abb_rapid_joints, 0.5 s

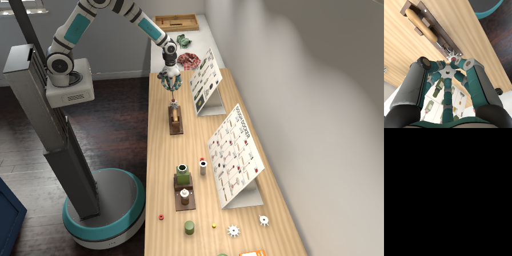R joints 0 36 104 0 40 -72, 590 -2 207, 0 0 -100, 32 95 0, 29, tips 0 -22 146, 21 -7 147, 13 18 147, -13 18 147, -22 -7 147. Torso joints 872. Base. Camera 271 -1272 1059, 24 70 -67, 94 -34 -2
MoveAbsJ [0.2,35.7,104.2,-0.4,40.1,-71.5], vmax, fine, tool0;
g_MoveTo 28.6;
Set_thumb [0.0,-22.4,146.2];
Set_index [21.4,-7.1,146.9];
Set_middle [13.1,18.2,146.6];
Set_ring [-13.3,17.7,146.5];
Set_little [-22.3,-7.5,146.8];
Set_torso [872.3];
Set_base [0.0,0.0,0.0];

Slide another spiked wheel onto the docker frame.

MoveAbsJ [-3.4,36.7,102.1,0.2,41.1,-68.3], vmax, fine, tool0;
g_MoveTo 13.6;
Set_thumb [0.0,-10.6,140.4];
Set_index [3.8,-1.5,137.1];
Set_middle [3.2,4.3,137.6];
Set_ring [-3.2,3.7,137.5];
Set_little [-4.3,-1.5,137.7];
